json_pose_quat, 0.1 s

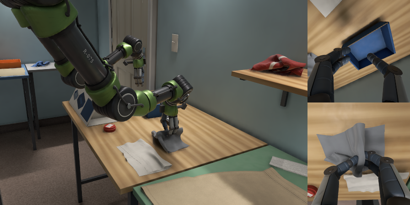R 600 50 52, 0 0 -100, 2 -100 0, 0, tips 0 -7 142, 12 10 145, -12 10 145. L 658 436 187, 14 0 -99, 65 75 9, 40, tips 0 29 146, 12 -28 147, -12 -28 147. Base. Camera 22 -824 537, 47 82 -32, 87 -49 3
{"right": {"position": [0.600, 0.050, 0.052], "rotation": [0.001, -1.000, -0.012, 0.000], "gripper": 0.000, "thumb": [0.000, -0.007, 0.142], "index": [0.012, 0.010, 0.145], "middle": [-0.012, 0.010, 0.145]}, "left": {"position": [0.658, 0.436, 0.187], "rotation": [0.066, 0.350, 0.934, 0.024], "gripper": 0.040, "thumb": [0.000, 0.029, 0.146], "index": [0.012, -0.028, 0.147], "middle": [-0.012, -0.028, 0.147]}, "base": [0.000, 0.000, 0.000]}

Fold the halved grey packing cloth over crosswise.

{"right": {"position": [0.602, 0.058, 0.074], "rotation": [0.000, -1.000, -0.011, 0.001], "thumb": [0.000, 0.008, 0.134], "index": [0.012, -0.004, 0.138], "middle": [-0.012, -0.005, 0.139]}, "left": {"gripper": 0.039, "index": [0.012, -0.027, 0.146], "middle": [-0.012, -0.028, 0.146]}}
